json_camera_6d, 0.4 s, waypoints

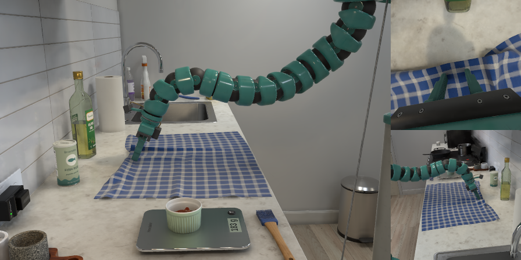R -195 82 1301, -38 90 23, -1 -25 97, 42. Camera 1327, -2 -97 -25
{"arm": {"position": [-0.195, 0.082, 1.301], "rotation": [-0.923, -0.370, -0.104, -0.009, -0.248, 0.969], "gripper": 0.042}}

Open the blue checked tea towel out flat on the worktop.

{"arm": {"position": [-0.195, 0.084, 1.300], "rotation": [-0.924, -0.368, -0.103, -0.010, -0.246, 0.969], "gripper": 0.039}}
